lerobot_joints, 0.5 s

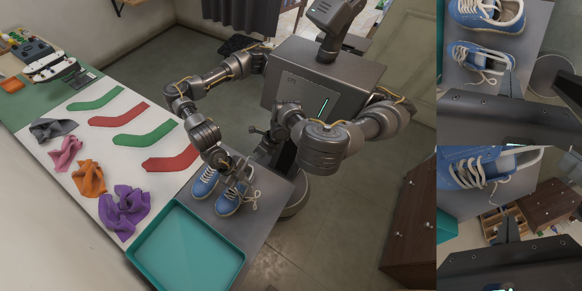R joints 87 21 -84 97 -66 22 81, 469 2 182, -28 54 -80, -96 -10 26, 1. L joints 107 -13 -104 132 -70 -19 147, 332 -53 140, 27 -23 -93, -96 -8 -26, 0. Torso joints 720. Base. Camera 767 148 920, -41 -39 -83, -65 76 -4
{"right_j1.pos": 87.5, "right_j2.pos": 20.5, "right_j3.pos": -83.5, "right_j4.pos": 97.2, "right_j5.pos": -66.2, "right_j6.pos": 21.7, "right_j7.pos": 80.5, "right_grip.pos": 1, "left_j1.pos": 107.4, "left_j2.pos": -12.6, "left_j3.pos": -103.8, "left_j4.pos": 132.2, "left_j5.pos": -70.3, "left_j6.pos": -19.4, "left_j7.pos": 146.7, "left_grip.pos": 0, "t1.pos": 719.7, "forward.pos": 0.0, "left.pos": 0.0, "turn_left.pos": 0.0}

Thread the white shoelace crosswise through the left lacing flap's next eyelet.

{"right_j1.pos": 85.1, "right_j2.pos": 20.1, "right_j3.pos": -84.9, "right_j4.pos": 94.7, "right_j5.pos": -65.5, "right_j6.pos": 21.1, "right_j7.pos": 78.8, "right_grip.pos": 0, "left_j1.pos": 107.4, "left_j2.pos": -12.6, "left_j3.pos": -103.8, "left_j4.pos": 132.2, "left_j5.pos": -70.3, "left_j6.pos": -19.4, "left_j7.pos": 146.8, "left_grip.pos": 0, "t1.pos": 719.7, "forward.pos": 0.0, "left.pos": 0.0, "turn_left.pos": 0.0}
